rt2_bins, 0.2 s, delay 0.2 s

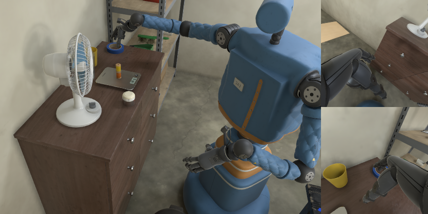R 447 -766 957, 41 -8 -91, -20 -98 -1, 93, tips 17 -8 123, 29 101 125, 6 101 124, -13 40 67. L 449 83 832, -17 -74 -65, -94 -7 32, 96, tips 17 13 122, 29 -106 123, 6 -107 125, -18 -107 121. Camera 1028 628 1722, -43 -64 -64, -86 51 7

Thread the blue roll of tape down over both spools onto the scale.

0 117 96 122 127 131 116 10 128 128 128 128 128 128 128 128 128 128 128 128 128 128 128 128 128 128 0 128 128 128 128 128 128 128 128 128 128 128 128
